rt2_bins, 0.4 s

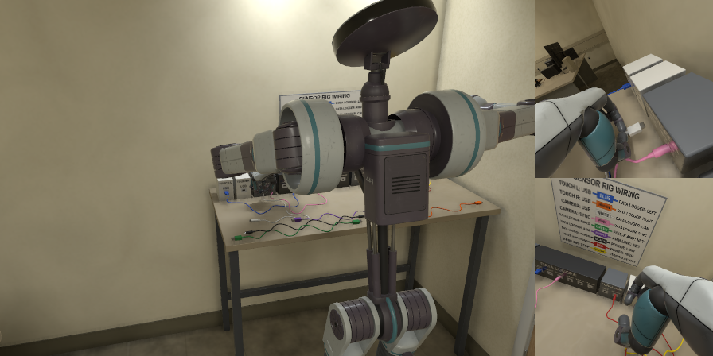R 725 -449 217, 2 26 -96, 100 -8 0, 11, tips 24 36 133, 26 80 135, 9 54 92. L 815 134 47, 17 -1 -98, 2 -100 1, 0, tips 24 -46 134, 28 -65 136, 9 -56 80. Base. Camera -950 515 817, 91 -21 -36, -23 -97 -2

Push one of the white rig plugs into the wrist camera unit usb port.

0 128 128 128 128 128 128 231 128 128 128 128 128 128 128 128 128 138 128 125 126 133 128 255 128 126 127 128 129 127 128 128 127 128 128 128
